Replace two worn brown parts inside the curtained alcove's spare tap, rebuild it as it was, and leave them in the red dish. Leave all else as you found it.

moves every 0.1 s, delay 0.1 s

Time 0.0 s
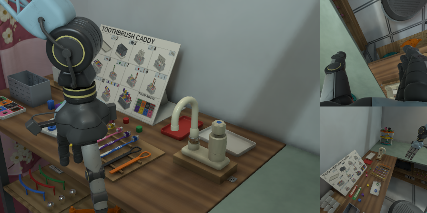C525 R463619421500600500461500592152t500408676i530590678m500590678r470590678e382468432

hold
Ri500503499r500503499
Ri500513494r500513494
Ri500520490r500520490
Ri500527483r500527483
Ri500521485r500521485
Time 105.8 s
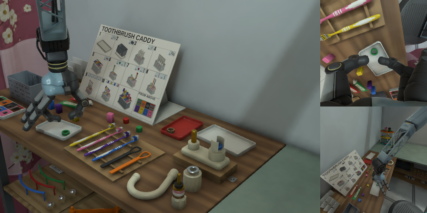C525 R421653550501600500408501460022t500476658i530625657m500522660r470624657e433505465

R498509501500500501500
R496518501
R497522501500501501500
R498520502
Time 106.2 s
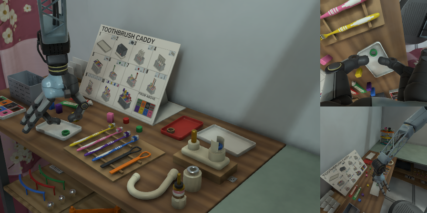C525 R421658550499600500408499461022t500476658i530625657m500522660r470624657e436509467

R499517500
R500513500
R500507500
hold
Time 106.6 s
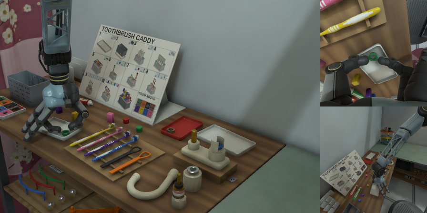C525 R420664550499600500408499461022t500476658i530625657m500522660r470624657e438513470

hold
hold
Rt500504500m500497500
Rt500505500m500495500
Rt500505500m500495500
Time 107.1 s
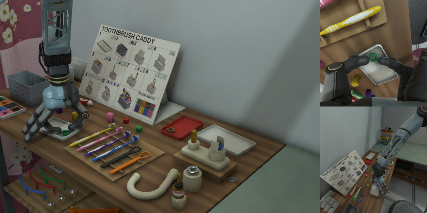C525 R420664550499600500408499461018t500478658i530625657m500520660r470624657e438513470

Rt500500499m500499499
Rt500502497i500497503m500493496r500497503
Rt500506496i500493506m500488493r500493506
Rt500509495i500493506m500486492r500493506
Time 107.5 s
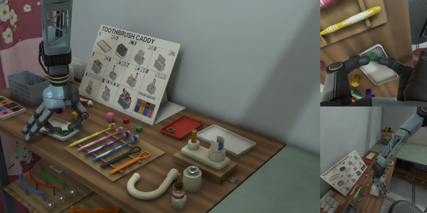C525 R420664550499600500408499461018t500478658i530622659m500519660r470622659e438513470

Ri500492506m500486493r500492506
Ri500492506m500485493r500492506
Ri500492506r500492506
Ri500492505r500492505
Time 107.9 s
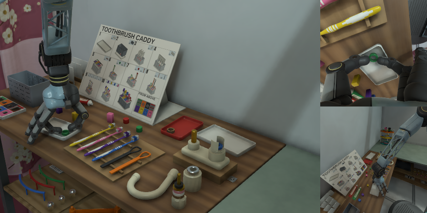C525 R420664550499600500408499461018t500478658i530613667m500519660r470612667e438513470

Ri500492505r500492505
Ri500492505r500492505
R500497500i500492505r500492505
R500491500
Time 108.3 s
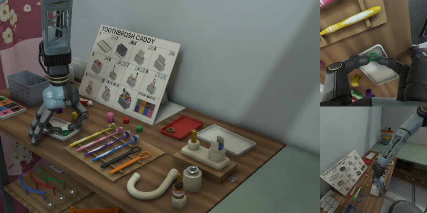C525 R420664550499600500408499461018t500478658i530603673m500519660r470602673e438513470

R501485499
R502482499e494491489
R510481496e495491483
R523479491e494492475
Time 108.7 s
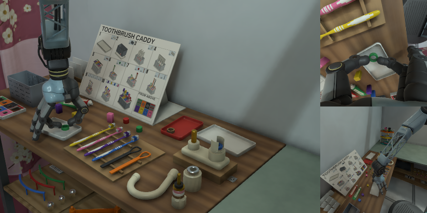C525 R422657550499600500408499461018t500478658i530600675m500519660r470599675e435509465

R536478486
R544480483
R548483483
R549486482
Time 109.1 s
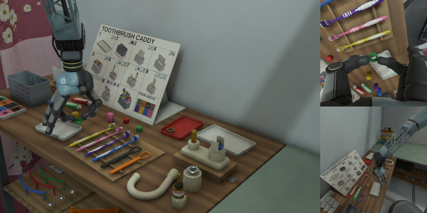C525 R438649543499600500408499461018t500478658i530599675m500519660r470599675e433507453

R550488482
R550488481
R550489481e502510478
R549490482
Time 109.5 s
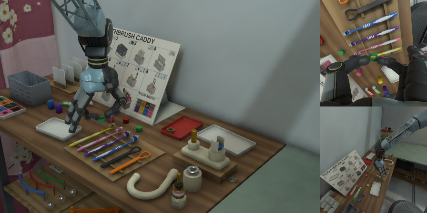C525 R459644535499600500408499461018t500478658i530599675m500519660r470599675e433510442

R550491481
R550491481
R550491482
R551491481
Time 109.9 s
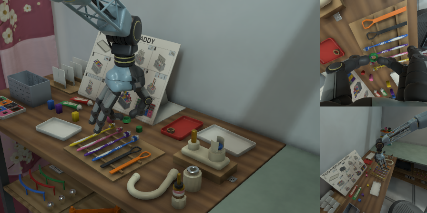C525 R480640527498600500408499461018t500478658i530599675m500519660r470599675e434515436

R550492481
R550492482500500500500
R550493482
R550493482
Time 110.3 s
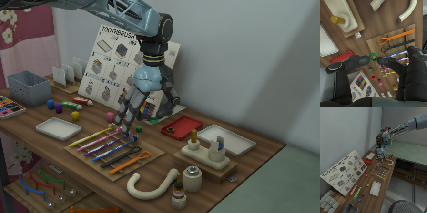C525 R500637519498600501408498461018t500478658i530599675m500519660r470599675e437521434

R549493482
R548493482
R543494484
R532496488
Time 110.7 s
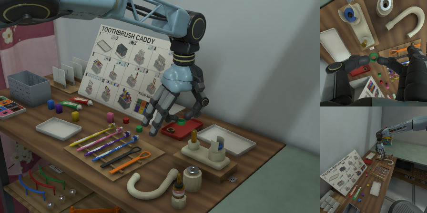C525 R520634511497600501408498461018t500478658i530599675m500519660r470599675e441528436

R519497494
R508499498
R502500500499500499500
hold
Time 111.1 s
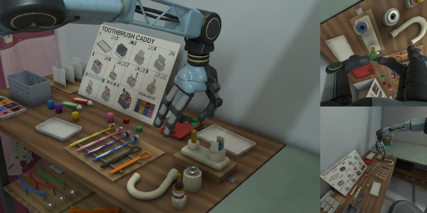C525 R525633510498600500408498461018t500478658i530599675m500519660r470599675e442530437

hold
R500506500500500499500
R500512499
R500514500500500499500
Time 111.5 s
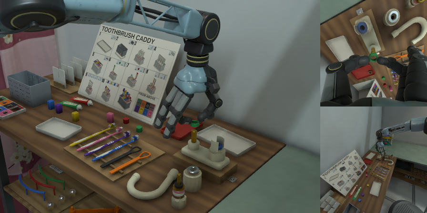C525 R525636510499600500408499461018t500478658i530599675m500519660r470599675e442531437

R500511500
R499509500
R499509500
R500510500
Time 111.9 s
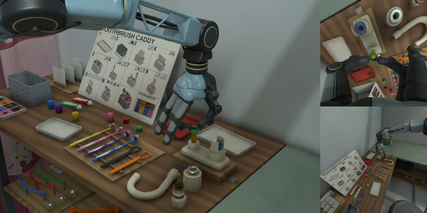C525 R525640510500600500408500461018t500478658i530599675m500519660r470599675e443533437

R500511500
R500513500
R500513500e503510498
R500512500
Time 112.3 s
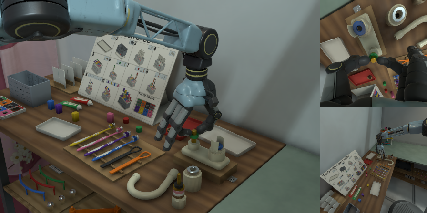C525 R525645510500600500408500461018t500478658i530599675m500519660r470599675e444536437

R500510500
R499506500
hold
R500500500
